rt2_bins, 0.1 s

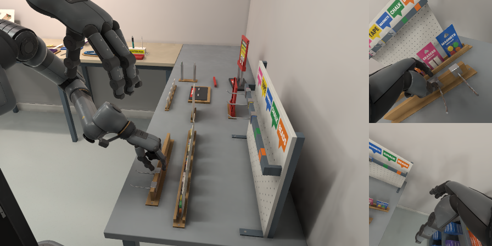R 540 22 486, 0 0 -100, 100 0 0, 96, tips 17 -13 122, 29 106 123, 6 107 125, -18 107 121. L 463 286 60, 16 4 -99, -94 -29 -17, 0, tips 27 -45 122, 27 -85 125, 6 -35 77, -12 -33 68. Base. Camera 809 -277 638, -32 78 -53, 92 39 1

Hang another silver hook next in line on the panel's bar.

0 128 128 128 128 128 128 0 128 128 128 128 128 128 128 128 128 128 128 128 128 127 125 128 128 128 255 128 128 128 128 128 128 128 128 128 128 128 128 128 128 128
